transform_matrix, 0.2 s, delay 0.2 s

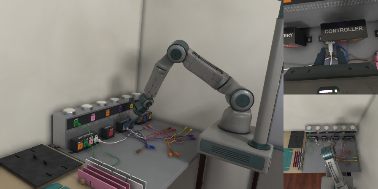R 659 94 52, 52 1 -85, 0 -100 -1, 30. Camera -155 1229 573, 53 -82 -22, -83 -55 8
matrix: 0.852 0.004 0.523 0.659 -0.002 -1.000 0.010 0.094 0.523 -0.009 -0.852 0.052; gripper: 0.030

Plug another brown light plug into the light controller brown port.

matrix: 0.830 0.231 0.508 0.603 0.194 -0.973 0.125 0.117 0.523 -0.005 -0.852 0.097
